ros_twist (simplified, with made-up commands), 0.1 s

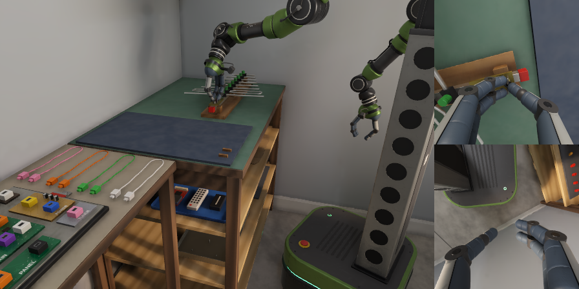R 103 -221 673, 12 0 -99, 99 0 12, 30, tips 0 -24 146, 12 23 147, -12 23 147. L 536 285 881, 0 1 -100, -6 100 1, 1, tips 0 11 145, 12 -9 146, -12 -6 146. Base. Camera -285 1235 1260, 59 -69 -42, -76 -65 0

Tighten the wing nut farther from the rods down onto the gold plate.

right_twist: {linear: {x: 0.000, y: 0.000, z: 0.000}, angular: {x: 0.00, y: 0.00, z: 0.00}}
right_gripper: {position: 0.030}
right_thumb: {thumb_x: 0.000, thumb_y: 0.000, thumb_z: 0.000}
right_index: {index_x: 0.000, index_y: 0.000, index_z: 0.000}
right_middle: {middle_x: 0.000, middle_y: 0.000, middle_z: 0.000}
left_twist: {linear: {x: -0.006, y: 0.003, z: 0.035}, angular: {x: 0.00, y: 0.01, z: 1.21}}
left_gripper: {position: 0.005}
left_thumb: {thumb_x: 0.000, thumb_y: 0.000, thumb_z: 0.000}
left_index: {index_x: 0.000, index_y: -0.010, index_z: 0.001}
left_middle: {middle_x: 0.000, middle_y: 0.000, middle_z: 0.000}
cmd_vel: {linear: {x: 0.000, y: 0.000}, angular: {z: 0.00}}
